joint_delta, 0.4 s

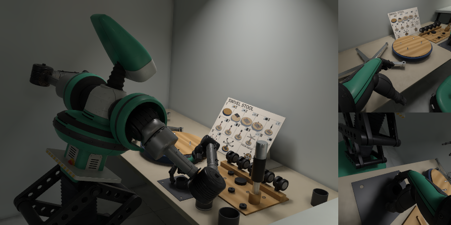R joints 49 49 -46 114 90 -84 -72, 393 -119 24, 0 0 -100, -51 86 0, 66, tips 15 6 124, 24 87 126, 6 87 125, -10 40 66, -22 39 60. L joints 87 114 -81 91 146 -70 -44, 371 524 187, -15 -46 -88, -96 29 0, 96, tips 15 12 123, 21 -106 124, 4 -106 125, -12 -107 122, -28 -104 102. Torso joints 99. Base. Camera -541 -1155 761, 60 74 -29, 79 -62 5

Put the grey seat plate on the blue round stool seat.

R500500500500500500500477t500513500i500489500m500488500r500500500l500500500 L500500500500500500500500
